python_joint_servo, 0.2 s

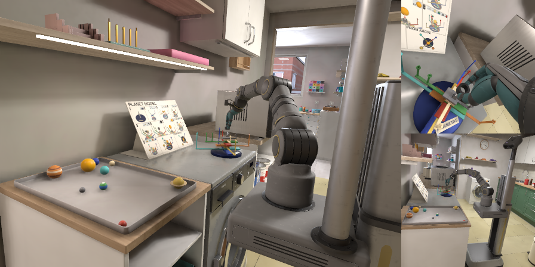R joints 62 46 15 56 -3 42 3, 459 -484 152, 14 10 -99, 59 -81 0, 12, tips 13 21 104, 13 55 105, 5 37 53. Torso joints 525. Base. Camera -21 719 348, 46 -87 -18, -88 -48 5
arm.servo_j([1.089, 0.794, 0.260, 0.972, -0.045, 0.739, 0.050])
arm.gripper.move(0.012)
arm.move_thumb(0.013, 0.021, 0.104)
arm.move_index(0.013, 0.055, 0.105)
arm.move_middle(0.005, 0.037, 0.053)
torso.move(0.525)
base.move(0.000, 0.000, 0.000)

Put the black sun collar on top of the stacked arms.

arm.servo_j([1.098, 0.796, 0.262, 1.013, -0.042, 0.697, 0.042])
arm.gripper.move(0.000)
arm.move_thumb(0.014, 0.039, 0.099)
arm.move_index(0.015, 0.040, 0.099)
